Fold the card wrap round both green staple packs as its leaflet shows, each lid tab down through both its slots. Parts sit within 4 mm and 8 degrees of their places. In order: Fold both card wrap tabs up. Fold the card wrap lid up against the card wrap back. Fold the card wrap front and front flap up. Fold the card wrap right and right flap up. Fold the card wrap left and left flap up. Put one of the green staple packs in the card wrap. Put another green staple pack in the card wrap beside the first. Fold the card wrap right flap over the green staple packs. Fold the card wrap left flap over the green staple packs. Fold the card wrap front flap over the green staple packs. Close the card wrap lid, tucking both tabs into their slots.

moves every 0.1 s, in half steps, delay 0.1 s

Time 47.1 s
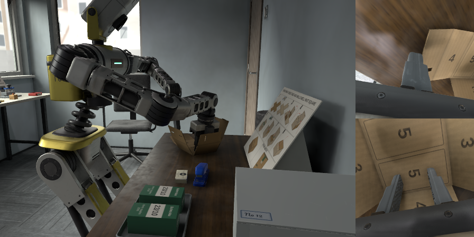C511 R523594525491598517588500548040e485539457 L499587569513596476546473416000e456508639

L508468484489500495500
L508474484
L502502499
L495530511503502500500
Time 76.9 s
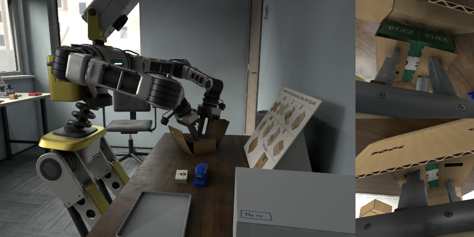C511 R518581524542588523452500588000e489524440 L525582535479597488548500412046e502513603

R449436485
R438438483
R434442484e499480486
R424460481
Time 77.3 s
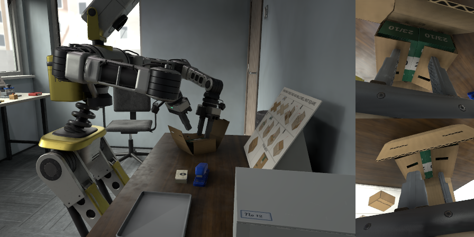C511 R508568520541588523452500588000e489518436 L525582536479597488548500412046e502513603

R423486482
R441526491
R467560499
R488564504
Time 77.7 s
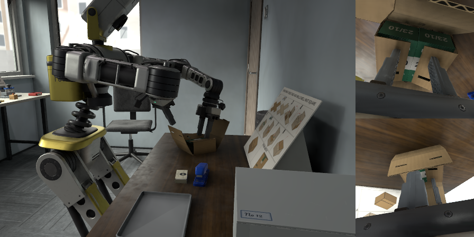C511 R493565517541588522452500588000e489518435 L525581536479597488548500412046e502513603

R499550506
R502526503
hold
hold
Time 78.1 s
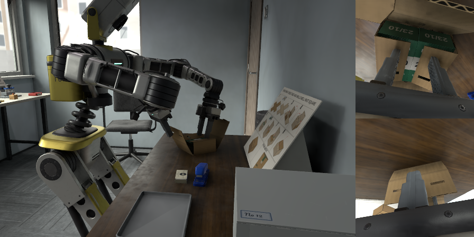C511 R491576518541588522452500588000e488524436 L525581536479597488548500412046e502513603

hold
R513500508 L500504500500500500505
R528498514
R536492518
